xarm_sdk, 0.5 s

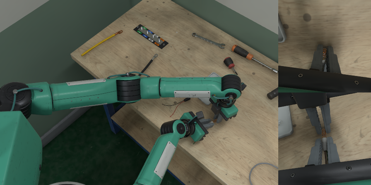R 743 308 18, 71 41 -57, 50 -87 0, 11. L 781 329 17, -11 -6 -99, 48 -87 0, 9. Camera 565 -329 1225, -7 55 -83, 100 0 -8
right.set_servo_cartesian([743.4, 307.8, 17.6, 180.0, -55.5, 30.1])
right.set_gripper_position(88)
left.set_servo_cartesian([781.3, 329.0, 16.8, -179.7, 7.3, 29.0])
left.set_gripper_position(66)

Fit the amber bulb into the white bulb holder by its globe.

right.set_gripper_position(3)
left.set_servo_cartesian([775.6, 326.1, 16.8, -179.7, 7.3, 29.0])
left.set_gripper_position(0)
